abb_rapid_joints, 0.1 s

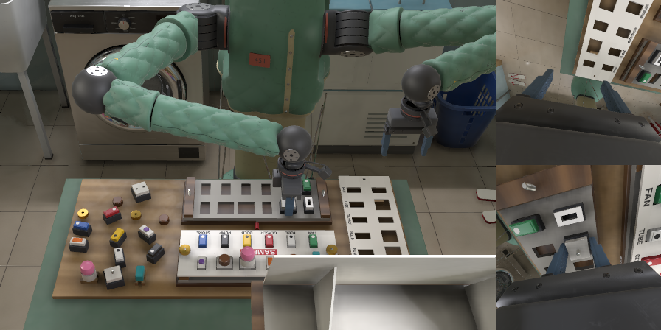R joints 103 24 -99 109 -80 83 -12, 675 58 48, 0 0 -100, 100 7 0, 41. L joints 138 65 -123 124 112 -90 58, 592 343 181, 0 0 -100, 7 -100 0, 90. Torso joints 517. Base. Camera 1801 -2 1232, -73 -3 -68, -6 100 2
T_ROB_R: MoveAbsJ [103.0,24.4,-98.8,108.5,-80.2,83.0,-11.6], vmax, fine, tool0;
T_ROB_R: g_MoveTo 40.8;
T_ROB_L: MoveAbsJ [138.1,65.0,-122.7,124.1,111.8,-89.6,57.6], vmax, fine, tool0;
T_ROB_L: g_MoveTo 90.0;
Set_torso [517.0];
Set_base [0.0,0.0,0.0];

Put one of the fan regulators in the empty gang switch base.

T_ROB_R: MoveAbsJ [102.9,24.4,-98.8,108.5,-80.2,83.1,-11.7], vmax, fine, tool0;
T_ROB_R: g_MoveTo 50.8;
